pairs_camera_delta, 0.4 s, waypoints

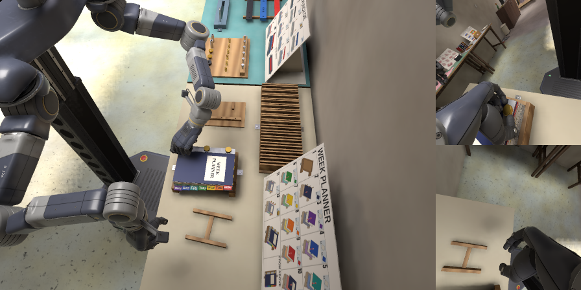R -160 236 775, 37 5 93, -46 88 14, 29, tips 14 25 124, 23 68 126, 7 69 125, -10 40 66, -22 39 59. L -120 14 1038, 5 54 84, 78 -55 31, 14, tips 17 -27 106, 17 -68 107, 6 -44 74, -10 -40 66, -21 -39 60. Base. Camera 956, -5 -55 -84

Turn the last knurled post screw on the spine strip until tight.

R: position x=+0 y=+0 z=+0 rotation rx=-0.1 ry=+0.0 rz=+0.0 grip=-1 thumb thumb_x=+0 thumb_y=+0 thumb_z=+0 index index_x=+0 index_y=+0 index_z=+0 middle middle_x=+0 middle_y=+0 middle_z=+0 ring ring_x=+0 ring_y=+0 ring_z=-1 little little_x=+0 little_y=+0 little_z=+0 | L: position x=+0 y=-2 z=+1 rotation rx=-2.2 ry=-24.2 rz=-37.1 grip=+1 thumb thumb_x=+0 thumb_y=+1 thumb_z=+0 index index_x=+0 index_y=+0 index_z=+0 middle middle_x=-1 middle_y=+0 middle_z=+0 ring ring_x=+0 ring_y=+0 ring_z=+0 little little_x=+0 little_y=+0 little_z=+0 | base forward=+0 left=+0 turn_left=+0.0
